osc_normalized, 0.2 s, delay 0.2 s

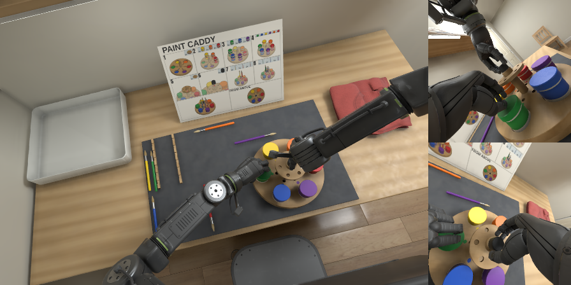R 410 -67 135, -23 13 -96, 84 -47 -26, 31, tips 11 17 104, 19 61 105, 4 61 106, -8 36 48, -18 35 43. L 416 17 84, 21 -53 -82, -31 76 -57, 3, tips 13 -33 103, 20 -48 105, 5 -48 105, -8 -34 55, -18 -33 50. Base. Camera 195 154 894, 40 0 -91, -22 -97 -9

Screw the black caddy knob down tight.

[-0.006, -0.001, 0.000, 0.006, 0.009, 0.687, -0.02, 0.000, 0.000, 0.000, 0.006, 0.003, 0.000, 0.000, 0.000, 0.000, 0.000, 0.000, 0.000, -0.001, 0.004, -0.006, -0.001, -0.003, 0.001, 0.000, 0.000, 0.000, 0.28, 0.000, 0.000, 0.000, 0.000, 0.000, 0.000, 0.000, 0.000, 0.000, 0.000, 0.000, 0.000, 0.000, 0.000, 0.000, 0.000, 0.000, 0.000]
